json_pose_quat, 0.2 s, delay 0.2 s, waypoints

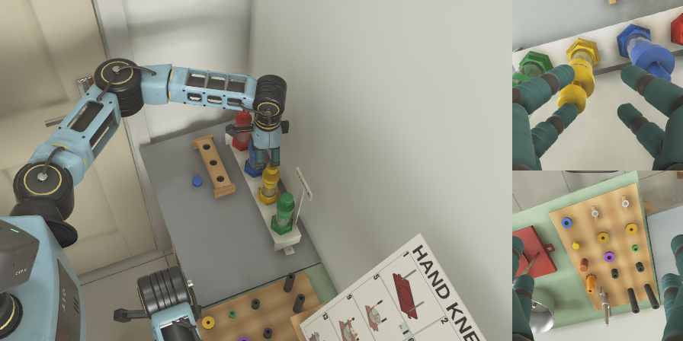R 284 28 282, 0 0 -100, 0 100 0, 112, tips 19 -66 131, 19 66 131, -19 66 131, -19 -66 131. L 494 453 209, 1 0 -100, -4 100 0, 35, tips 19 26 131, 19 -26 131, -19 -25 130, -19 26 131. Base. Camera 359 -248 1308, 9 51 -85, 100 -8 5
{"right": {"position": [0.284, 0.028, 0.282], "rotation": [0.001, 0.000, -1.000, 0.001], "gripper": 0.112, "thumb": [0.019, -0.066, 0.131], "index": [0.019, 0.066, 0.131], "middle": [-0.019, 0.066, 0.131], "ring": [-0.019, -0.066, 0.131]}, "left": {"position": [0.494, 0.453, 0.209], "rotation": [0.003, -0.022, 1.000, -0.001], "gripper": 0.035, "thumb": [0.019, 0.026, 0.131], "index": [0.019, -0.026, 0.131], "middle": [-0.019, -0.025, 0.130], "ring": [-0.019, 0.026, 0.131]}, "base": [0.000, 0.000, 0.000]}

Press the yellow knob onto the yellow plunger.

{"right": {"position": [0.283, 0.028, 0.282], "rotation": [0.001, 0.000, -1.000, 0.000]}, "left": {"position": [0.492, 0.453, 0.196], "rotation": [0.002, -0.022, 1.000, 0.000], "gripper": 0.036, "middle": [-0.019, -0.025, 0.131], "ring": [-0.019, 0.026, 0.132]}, "base": [0.000, -0.001, 0.000]}
